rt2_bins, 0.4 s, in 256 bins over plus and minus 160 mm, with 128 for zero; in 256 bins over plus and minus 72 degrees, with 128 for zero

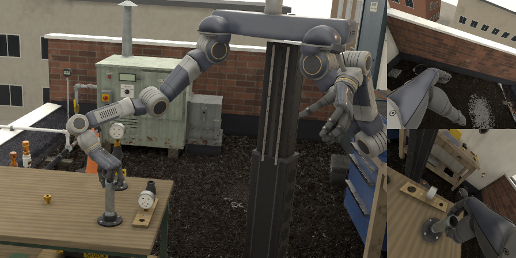R 499 -328 140, 0 -1 -100, -38 92 -1, 25, tips 13 28 124, 23 67 125, 5 68 125, -10 43 56, -22 42 51. L 423 344 488, 50 -56 -66, -60 -78 20, 96, tips 15 12 123, 21 -106 124, 4 -106 125, -13 -107 122, -28 -104 102. Base. Camera 1568 770 803, -78 -55 -28, -59 81 5

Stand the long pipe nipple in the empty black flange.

0 127 128 128 128 128 50 228 128 128 128 128 128 128 128 128 128 128 128 128 128 128 128 128 128 128 128 128 128 0 128 128 128 128 128 128 128 128 128 128 128 128 128 128 128 128 128 128
